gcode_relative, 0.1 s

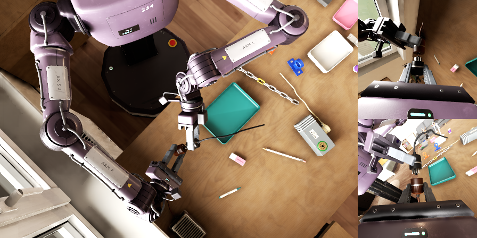R 525 -40 215, -60 73 -33, 75 37 -54, 31. L 522 15 256, 79 -26 -55, -33 57 -75, 31. Base. Camera 570 -60 1338, -12 6 -99, 39 92 0

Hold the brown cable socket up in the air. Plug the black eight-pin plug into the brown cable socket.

T1 G91 G1 X0.0 Y0.0 Z0.0 A0.0 B0.0 C0.0 S0.0
T2 G91 G1 X0.0 Y0.0 Z0.0 A0.0 B0.0 C0.0 S0.8
